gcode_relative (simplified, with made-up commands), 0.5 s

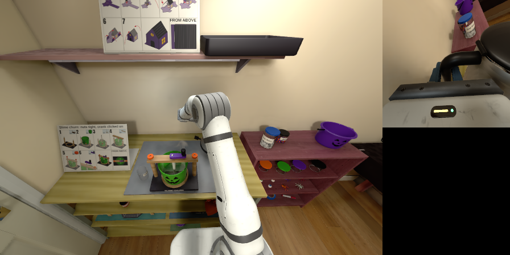R 713 -30 253, 35 -86 -37, -88 -16 -46, 23. Base. Camera 12 146 728, 79 -3 -61, -4 -100 0

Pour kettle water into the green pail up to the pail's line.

G91 G1 X-7.6 Y-119.3 Z-5.2 A-0.2 B-0.1 C-7.8 S10.1
